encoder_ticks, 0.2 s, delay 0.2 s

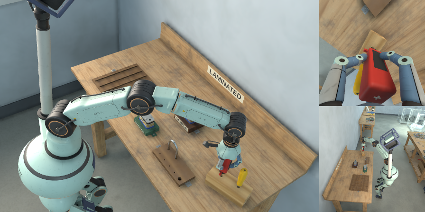R joints 32 47 50 6 75 -65, 558 -335 159, 3 2 -100, 85 53 4, 37, tips 0 -21 145, 25 16 145, -26 13 146. Torso joints 268. Base. Camera -16 -995 1317, 26 65 -71, 94 -33 5
2408,2579,2619,2120,2901,1312,37,0,-21,145,25,16,145,-26,13,146,268,0,0,2048

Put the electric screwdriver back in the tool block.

2407,2580,2626,2121,2892,1311,22,2,-11,141,-13,2,122,13,1,123,268,0,0,2048
